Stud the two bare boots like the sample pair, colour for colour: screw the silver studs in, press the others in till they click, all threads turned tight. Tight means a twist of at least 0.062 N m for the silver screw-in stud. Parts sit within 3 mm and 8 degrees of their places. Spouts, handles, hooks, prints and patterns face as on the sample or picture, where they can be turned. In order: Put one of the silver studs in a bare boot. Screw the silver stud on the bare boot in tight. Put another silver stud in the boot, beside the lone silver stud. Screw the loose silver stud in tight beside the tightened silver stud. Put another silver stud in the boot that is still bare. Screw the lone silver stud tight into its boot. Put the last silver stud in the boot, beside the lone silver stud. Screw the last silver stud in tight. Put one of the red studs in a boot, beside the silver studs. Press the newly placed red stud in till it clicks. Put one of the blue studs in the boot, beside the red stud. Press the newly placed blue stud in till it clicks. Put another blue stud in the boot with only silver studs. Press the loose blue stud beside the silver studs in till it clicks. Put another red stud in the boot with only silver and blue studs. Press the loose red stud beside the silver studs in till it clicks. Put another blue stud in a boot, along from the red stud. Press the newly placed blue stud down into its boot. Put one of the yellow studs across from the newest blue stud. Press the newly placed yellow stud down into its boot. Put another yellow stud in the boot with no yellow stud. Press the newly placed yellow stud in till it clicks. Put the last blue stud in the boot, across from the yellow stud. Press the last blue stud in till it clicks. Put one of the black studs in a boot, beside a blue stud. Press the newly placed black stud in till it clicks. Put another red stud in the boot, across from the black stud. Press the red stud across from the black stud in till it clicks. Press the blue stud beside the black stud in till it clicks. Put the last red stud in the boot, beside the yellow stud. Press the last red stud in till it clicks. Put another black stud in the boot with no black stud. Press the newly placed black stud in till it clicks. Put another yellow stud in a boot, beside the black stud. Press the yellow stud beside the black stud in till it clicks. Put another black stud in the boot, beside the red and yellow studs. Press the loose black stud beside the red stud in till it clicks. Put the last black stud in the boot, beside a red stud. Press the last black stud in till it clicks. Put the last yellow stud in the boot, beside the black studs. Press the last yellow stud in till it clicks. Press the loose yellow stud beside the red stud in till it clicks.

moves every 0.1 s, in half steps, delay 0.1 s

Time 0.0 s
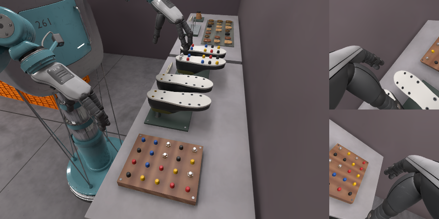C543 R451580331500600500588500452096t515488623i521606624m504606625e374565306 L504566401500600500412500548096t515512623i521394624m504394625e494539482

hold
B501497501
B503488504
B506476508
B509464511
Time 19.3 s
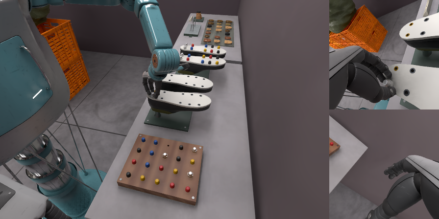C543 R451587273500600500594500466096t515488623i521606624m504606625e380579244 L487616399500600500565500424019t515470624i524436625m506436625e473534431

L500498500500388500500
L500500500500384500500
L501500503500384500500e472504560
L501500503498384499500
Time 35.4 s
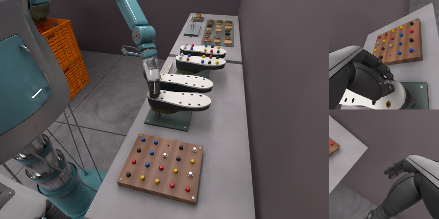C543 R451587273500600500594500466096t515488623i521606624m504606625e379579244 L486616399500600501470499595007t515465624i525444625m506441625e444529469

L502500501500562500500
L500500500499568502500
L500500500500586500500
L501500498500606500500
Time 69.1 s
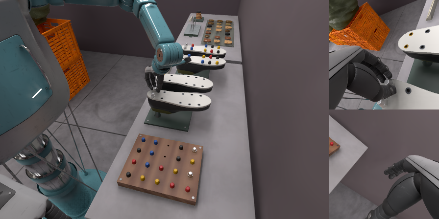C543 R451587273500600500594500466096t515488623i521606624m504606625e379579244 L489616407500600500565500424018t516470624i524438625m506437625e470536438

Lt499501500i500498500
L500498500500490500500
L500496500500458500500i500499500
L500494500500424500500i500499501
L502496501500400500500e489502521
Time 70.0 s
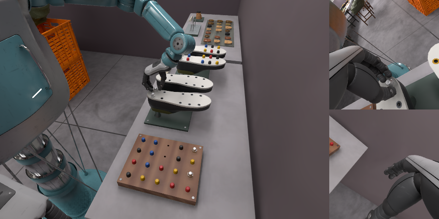C543 R451587273500600500594500466096t515488623i521606624m504606625e379579244 L489616407500600501599500515020t515471624i524436626m506437625e464538448

L499500502498384499500
L499500502500384500500
L500500500500384500500
L502500501498382499500
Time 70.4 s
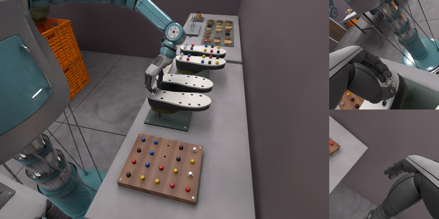C543 R451587273500600500594500466096t515488623i521606624m504606625e379579244 L488616408500600501562500578020t515471624i524436626m507437625e455536459

L503502499498388499500m499499501
L498500499498408499500
L496500498501428498500
L498500499501436498500
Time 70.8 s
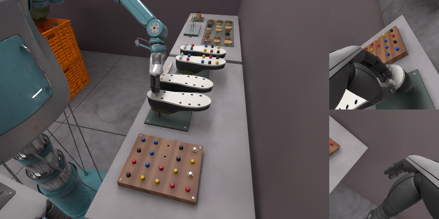C543 R451587273500600500594500466096t515488623i521606624m504606625e379579244 L489616408499600500489500599020t515471624i524436626m506436626e442532471

L498500499498440499500
L496500498497446501500
L498500499499448502500
L499500497500450500500
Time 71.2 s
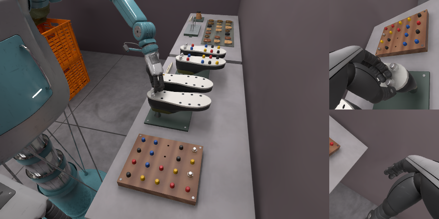C543 R451587273500600500594500466096t515488623i521606624m504606625e379579244 L488616408500600500448500585020t515471624i524436626m506436626e436530474

L501500498500448500500
L500500500500442500500
L502498501500436500500
L503498499499432497500
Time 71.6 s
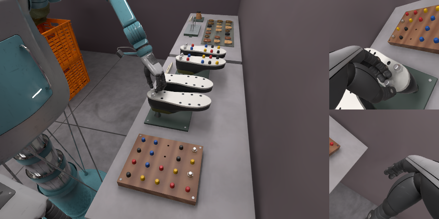C543 R451587273500600500594500466096t515488623i521606624m504606625e379579244 L488616407499600500417499555020t515471624i524436626m506436626e436530474

L503500499499420497500e533516481
L503500499500402500500
L505498498500388500500
L501500498500382500500
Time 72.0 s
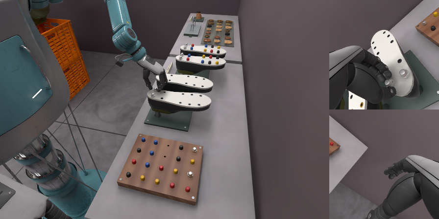C543 R451587273500600500594500466096t515488623i521606624m504606625e380579244 L489616407500600500400500506020t515471624i524436626m506436626e442533470

L498500499500382500500
L497502501502382501500e567538422
L498502499502380501500
L501500498502380501500
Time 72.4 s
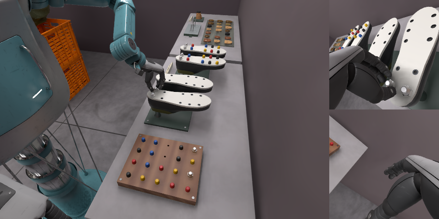C543 R451587273500600500594500466096t515488623i521606624m504606625e380579244 L489616407501600499429500429020t515471624i524436626m506436626e456542457

L498504499501386503500
L498506499501398503500
L500506500499424502500
L500504500499462502500
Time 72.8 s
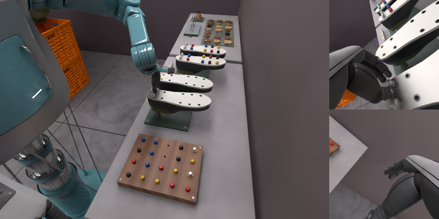C543 R451587273500600500594500466096t515488623i521606624m504606625e379579244 L489616407500600500503500400020t515471624i524436626m506436626e462550445

hold
hold
Lt500498501i500503500m500503500
Lt500496501i500506500m500506500
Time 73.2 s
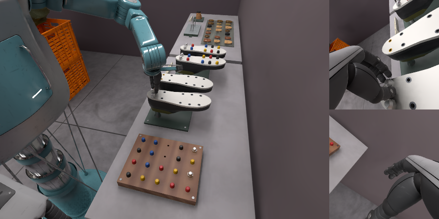C543 R451587273500600500594500466096t515488623i521606624m504606625e379579244 L489616407500600500520500402020t515471624i524436626m506436626e463551443

Lt500495500i500506500
Lt500493500i500506500m500506500
Lt500497499i500502499m500502499
Lt500491497i499505498m500504498
Lt501484494i498508497m500507496
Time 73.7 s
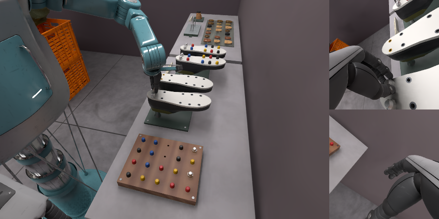C543 R451587273500600500594500466096t515488623i521606624m504606625e379579244 L489616407500600500520500402010t515466625i524441626m506442626e463551443

Lt502479492i498511496m500510495
L500500500500504500500
L500500500501532498500i497511496
L500500500501566498500t502483495i497510497m499509496
L500500500500594500500t502486495i498509497m499508496
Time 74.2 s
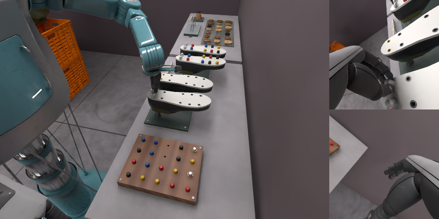C543 R451587273500600500594500466096t515488623i521606624m504606625e379579244 L489616407500600500511500401009t515465624i525441626m507442625e463551444

L500500500500610500500t502484494i498510496
L500500500500616500500t502482494i498511496m500509496
L500500500500616500500t502480493m500509496e456456569
L500500500500616500500
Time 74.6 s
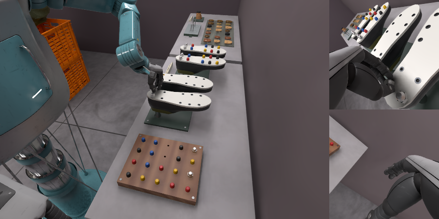C543 R451587273500600500594500466096t515488623i521606624m504606625e379579244 L489616407500600500440500420008t515465624i524442625m506442625e457546454

L500500500500618500500
L500500500500618500500
L500500500500616500500
L500500500500600500500
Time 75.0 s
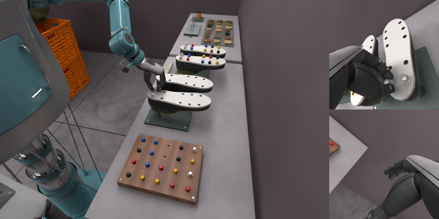C543 R451587273500600500594500466096t515488623i521606624m504606625e379579244 L488616407500600500400500493008t515465624i525442626m506442625e444536469

L500502500499582502500
L500502500499572502500
L500502500499564502500
L500502500500556500500
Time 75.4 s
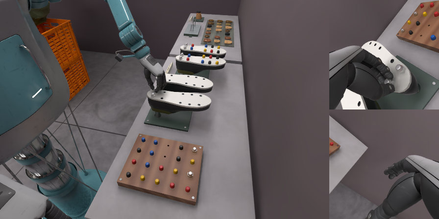C543 R451587273500600500594500466096t515488623i521606624m504606625e379579244 L488617408499600501416499554008t515465624i525442626m506442626e436530474

L500502500500552500500
L500502500500550500500
L500502500500550500500
L500502500500554500500
